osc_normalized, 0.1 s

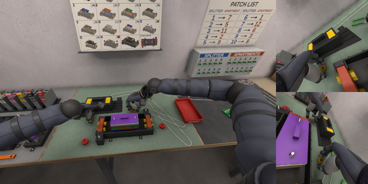R 559 -164 22, 0 0 -100, 71 71 0, 17, tips 15 30 124, 24 63 126, 6 62 125, -10 43 56, -22 42 51. L 583 76 15, 0 0 -100, -100 9 0, 20, tips 15 -29 124, 24 -64 126, 7 -63 125, -10 -42 56, -22 -42 51. Base. Head -20 39. Camera 131 -30 516, 73 -27 -63, -35 -94 0

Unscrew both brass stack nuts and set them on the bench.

[0.005, -0.001, -0.004, 0.000, 0.000, 0.000, 0.59, 0.002, -0.010, 0.000, 0.002, 0.007, -0.001, 0.000, 0.007, 0.000, 0.000, 0.000, 0.000, 0.000, 0.000, 0.000, -0.003, 0.000, -0.001, 0.000, 0.000, 0.000, 0.46, -0.001, 0.011, 0.000, 0.005, -0.011, 0.000, 0.000, -0.011, 0.000, 0.000, 0.000, 0.000, 0.000, 0.000, 0.000, 0.000, 0.000, 0.000, 0.000, 0.000]
